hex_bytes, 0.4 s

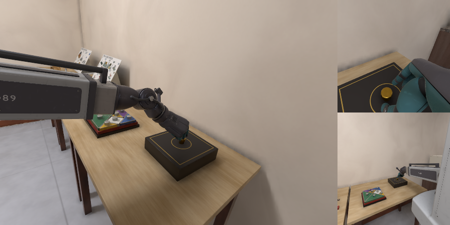R 79 332 570, 15 83 53, 96 0 -29, 23, tips 15 18 122, 15 77 123, 6 36 87, -8 31 78, -18 32 71. Base. Camera 448, 4 40 92, 99 -11 0

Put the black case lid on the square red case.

7B68B98068088037DFBE7800800800800800800800800800800800800800800800800800800
